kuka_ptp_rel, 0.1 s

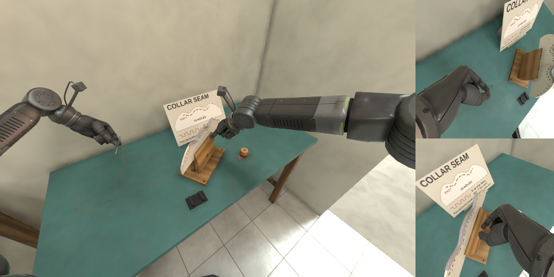R joints 114 7 -117 78 93 -37 106, 581 125 195, -11 65 -75, 93 -19 -31, 1, tips 15 35 124, 16 58 126, 6 44 74, -10 40 66, -21 39 60. L joints 50 81 -32 82 109 -85 43, 435 462 215, -19 -76 -63, -76 -28 58, 0, tips 15 -39 124, 17 -53 126, 7 -44 70, -9 -40 62, -21 -39 56. Torso joints 242. Base. Head 14 35. Camera 122 25 579, 74 20 -65, 25 -97 -2

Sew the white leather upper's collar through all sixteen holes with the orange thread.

R: GRIP(1.2)
L: PTP_REL {A1 -0.50, A2 -2.33, A3 0.27, A4 -0.56, A5 1.42, A6 2.20, A7 1.60}
L: GRIP(0.3)
